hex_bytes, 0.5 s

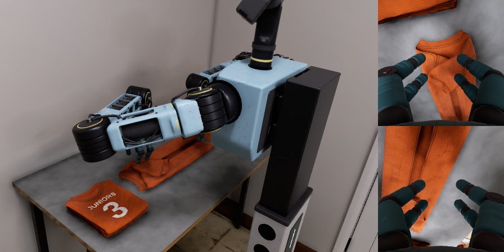R 63 628 1161, 0 100 1, 97 0 -24, 45, tips 18 -31 131, 19 30 131, -19 30 131, -19 -30 131. L -135 629 991, 0 100 0, -64 0 77, 46, tips 18 31 131, 19 -31 131, -19 -30 131, -19 31 131. Base. Camera 747, 3 45 89, 100 -8 0

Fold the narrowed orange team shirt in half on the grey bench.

61D7A58327FB8004FBA7B80082E8028007DE8088007E28098008227FF8619638337FD7FCB9DA448007E480480081F8078008167F88007D87FD800800800
